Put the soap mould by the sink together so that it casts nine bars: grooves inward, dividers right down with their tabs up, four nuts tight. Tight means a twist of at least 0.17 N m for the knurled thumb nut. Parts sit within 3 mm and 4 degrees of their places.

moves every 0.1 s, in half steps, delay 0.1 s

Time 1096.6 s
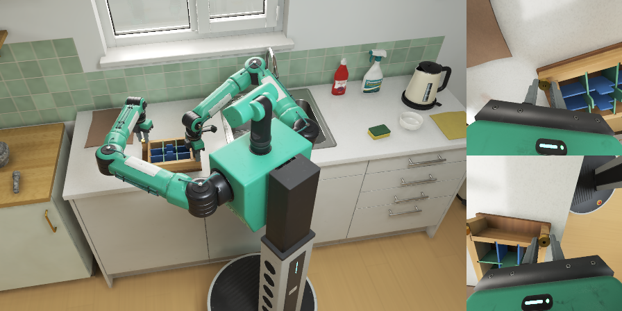C544 R451833593499600499537499407024e522754649 L387834624501600500590500456024e380773530

R502498500500614500500 L502498498500614500500
R502498500500612500500 L502498498500612500500e503502505
R504498499500612500500e497482493 L502498498500610502500
R502498498500614498500 L502498498500614502500
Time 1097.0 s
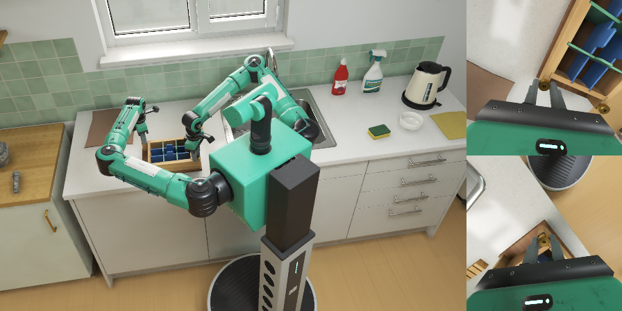C544 R451833593499600499458499409025e521750648 L387834624501600500530500405024e380772530

R502498498500614498500 L502498498502614500500
R502498500500614500500 L502498498502612498500
R502498498500612500500e496476489 L502498498500612500500e503502507
R502496498500612498500 L502498498500614502500
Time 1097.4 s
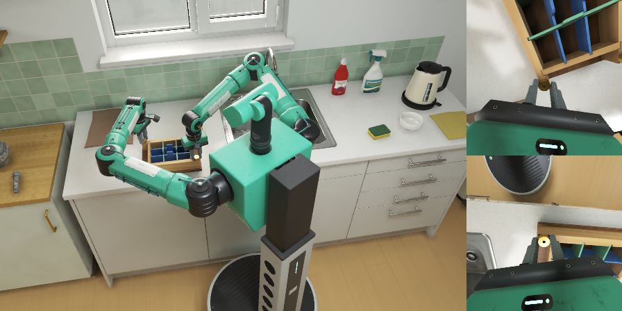C544 R451833593499600499405499469024e521746647 L387834624501600500451501413024e380773530

R500496498500590498500 L502498498500590500500
R500496498500546500500 L502498498500546500500
R500498500
hold
